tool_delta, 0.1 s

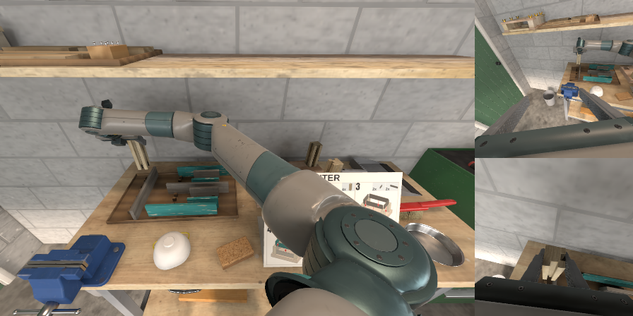R -433 393 676, -8 69 72, 99 0 10, 44. L -424 95 -151, -34 55 76, 92 2 40, 128. Base. Head -49 35. Camera 1491, 0 57 82, 100 0 0

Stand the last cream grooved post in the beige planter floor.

R513566489500500499490 L500501500500500500500 B500500500 E501500
